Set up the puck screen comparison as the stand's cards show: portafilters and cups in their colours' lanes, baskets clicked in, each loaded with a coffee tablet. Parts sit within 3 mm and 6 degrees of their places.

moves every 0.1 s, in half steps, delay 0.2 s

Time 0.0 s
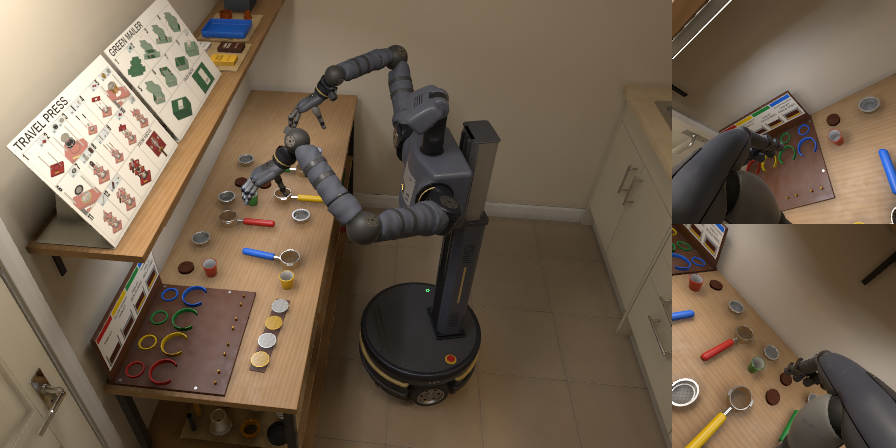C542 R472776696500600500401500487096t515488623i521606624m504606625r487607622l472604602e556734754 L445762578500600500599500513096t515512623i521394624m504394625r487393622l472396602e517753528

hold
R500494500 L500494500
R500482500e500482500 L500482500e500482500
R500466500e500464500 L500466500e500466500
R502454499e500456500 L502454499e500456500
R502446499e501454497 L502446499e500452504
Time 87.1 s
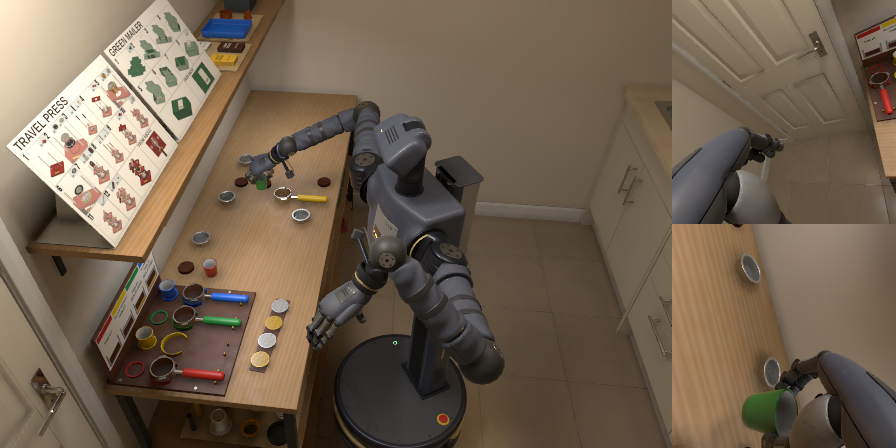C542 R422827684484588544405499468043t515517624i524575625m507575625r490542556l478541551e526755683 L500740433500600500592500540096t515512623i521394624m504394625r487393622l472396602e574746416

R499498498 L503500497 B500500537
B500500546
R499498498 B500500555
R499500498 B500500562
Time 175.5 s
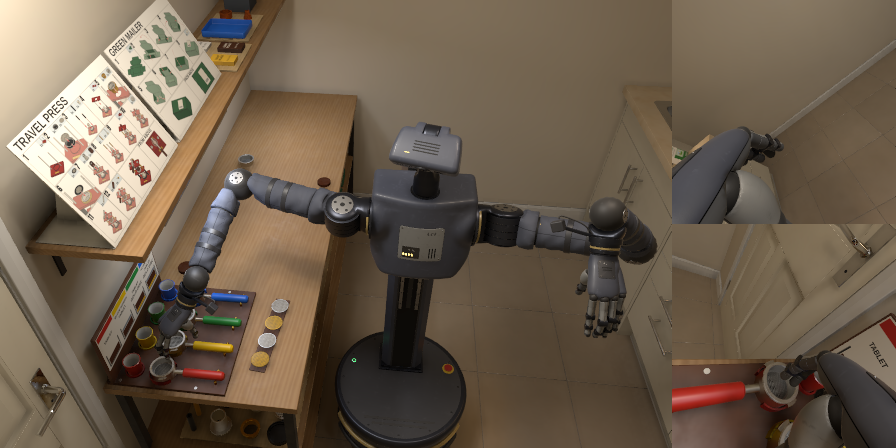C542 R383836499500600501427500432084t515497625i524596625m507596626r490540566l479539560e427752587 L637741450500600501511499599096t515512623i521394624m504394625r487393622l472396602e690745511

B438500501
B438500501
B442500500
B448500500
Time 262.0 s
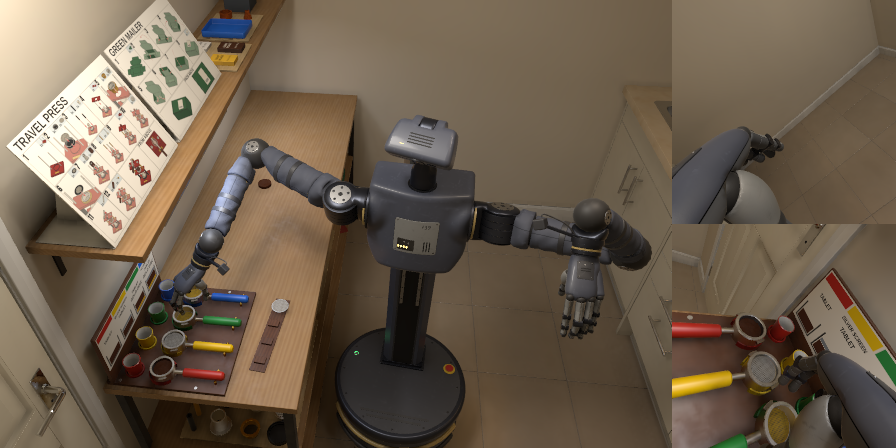C542 R386829534500600500418500442066t515506625i524587625m506587625r490540566l479539559e439745616 L620740442500600500525500597096t515512623i521394624m504394625r487393622l472396602e679745489

B500500429
B500500425
B500500421
B500500419
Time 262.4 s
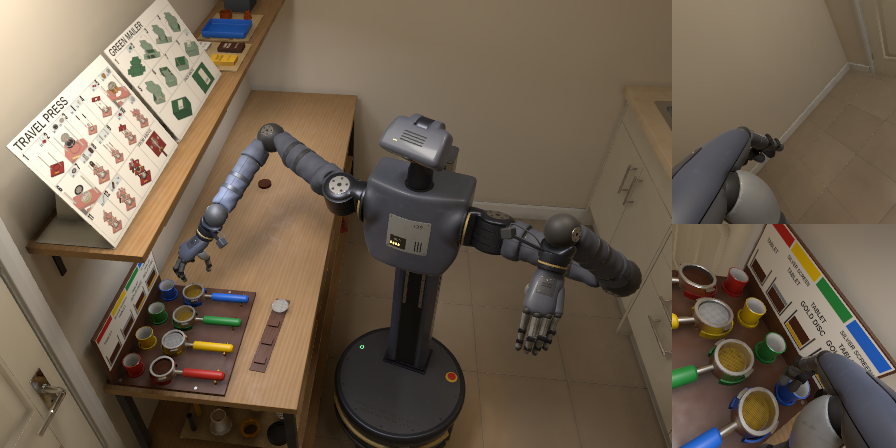C542 R383829570500600500408500460066t515506625i524587625m506587625r490540566l479539559e452745640 L593740433500600500544500590096t515512623i521394624m504394625r487393622l472396602e660745466

R501500502 B500500418
L500498500 B500500419
B500500420
L500500500 B500500422
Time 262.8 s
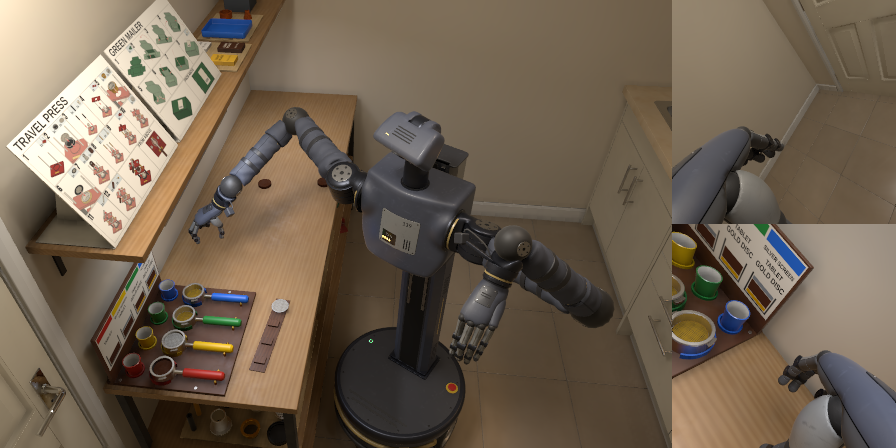C542 R389829614500600500401500484066t515506625i524587625m506587625r490540566l479539559e473745665 L560740429500600500564500576096t515512623i521394624m504394625r487393622l472396602e632745444

B500500426
B500500431
R499498498 B500500436
L502500499 B500500442
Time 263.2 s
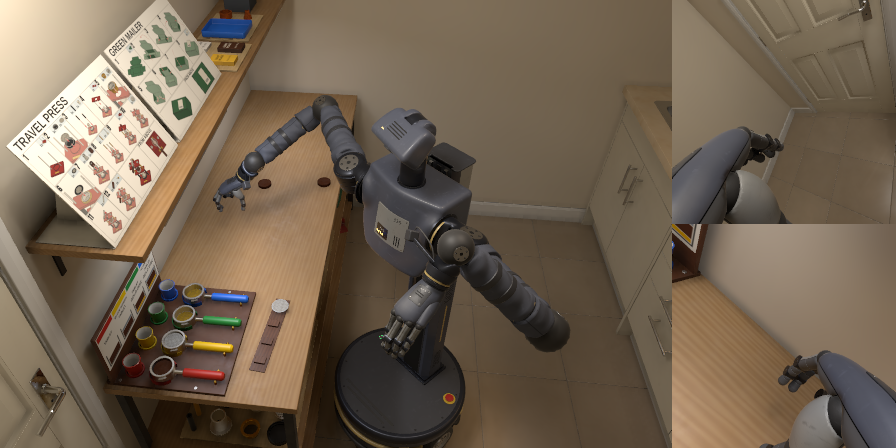C542 R405829652500600500400500507066t515506625i524587625m506587625r490540566l479539559e498745682 L528740433500600500580500560096t515512623i521394624m504394625r487393622l472396602e603745432

B500500450
R499500498 B500500458
L502500499 B500500467
B500500475
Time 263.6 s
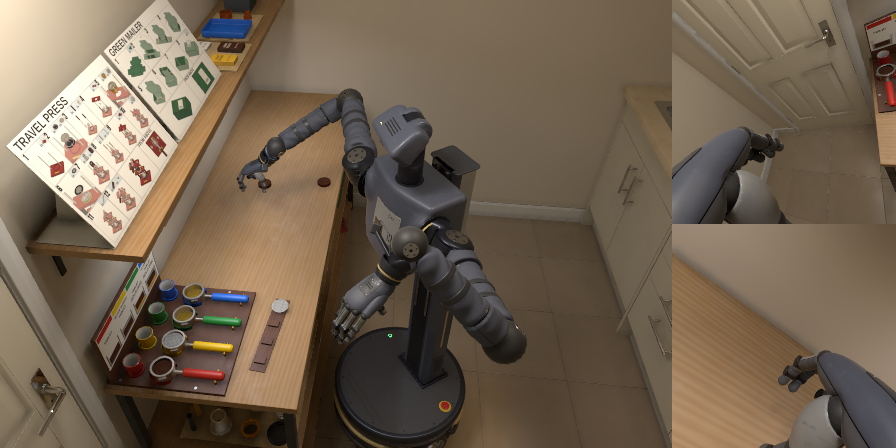C542 R423829678500600500403500525066t515506625i524587625m506587625r490540566l479539559e517745690 L505740441500600500590500544096t515512623i521394624m504394625r487393622l472396602e582745427

R499500498 B500500485
R499500496 L503500497 B500500494
hold
L502500499
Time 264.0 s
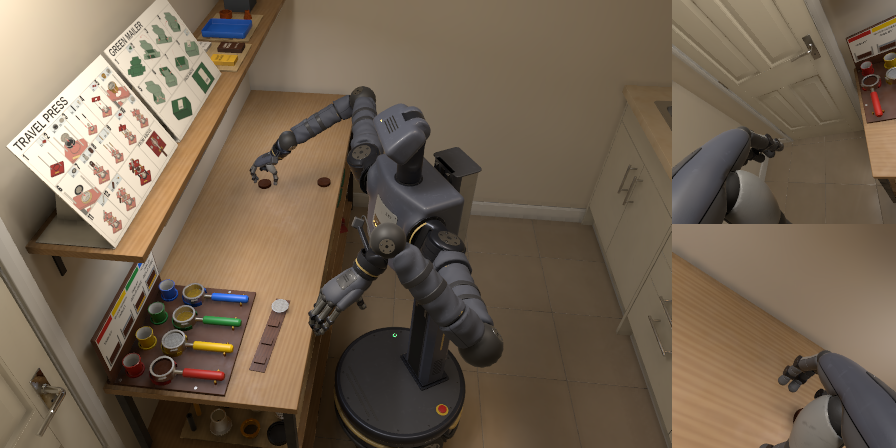C542 R428829685500600500405500530066t515506625i524587625m506587625r490540566l479539559e523745692 L499740444500600500592500539096t515512623i521394624m504394625r487393622l472396602e575745426

hold
hold
hold
R496502519t500499500i500502500m500501500
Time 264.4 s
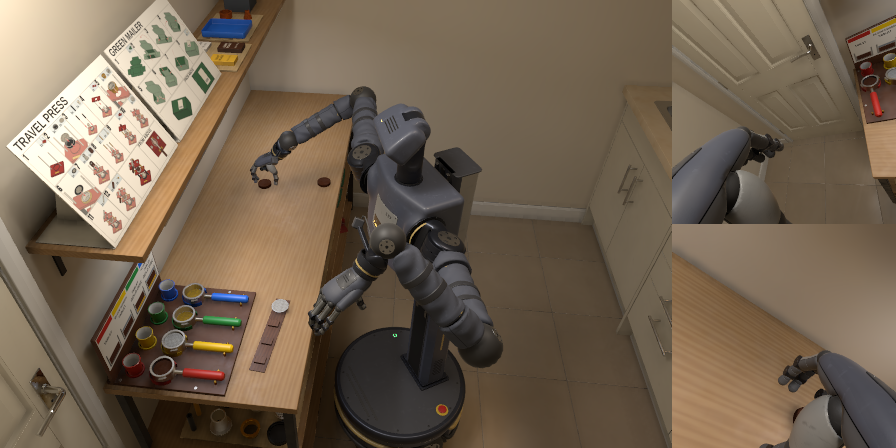C542 R428829685500600500404500530066t515506625i524587625m506587625r490540566l479539559e523745692 L499740444500600500592500540096t515512623i521394624m504394625r487393622l472396602e575745426

R492504540
R485508566
R480512587m500501500
R476518599e468508500
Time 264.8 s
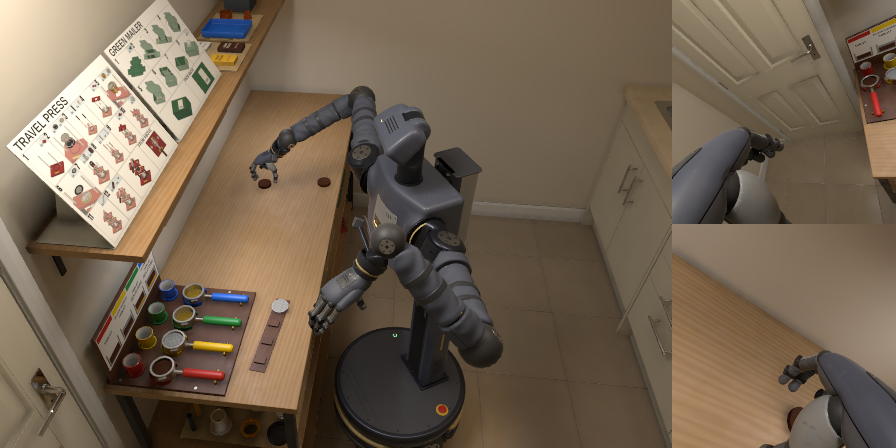C542 R426830695500600500404500530068t515505625i524589625m506588625r490540566l479539559e521744692 L499740444500600500592500540096t515512623i521394624m504394625r487393622l472396602e575745426

R477524601e464524501
R479540590e460536501
R483554573
R489554545
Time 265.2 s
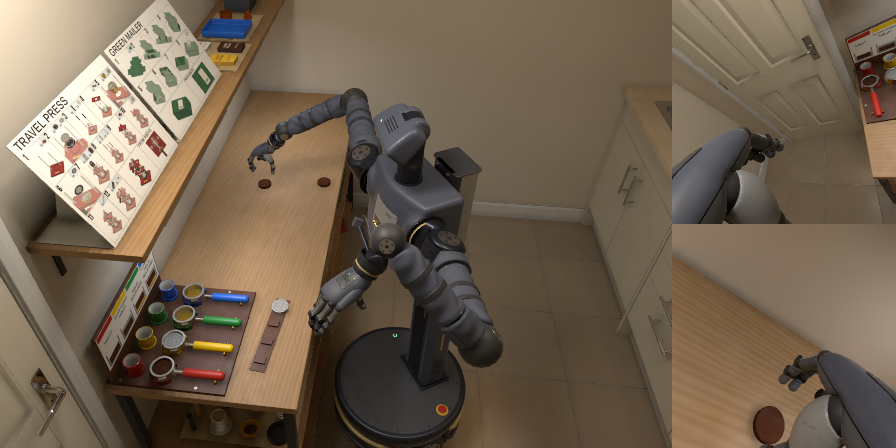C542 R422836714501600500405501530069t515505625i524589625m506589625r490540566l479539559e513749692 L499740444500600500592500540096t515512623i521394624m504394625r487393622l472396602e575745426

R495544521
R500524504
R500506500
hold
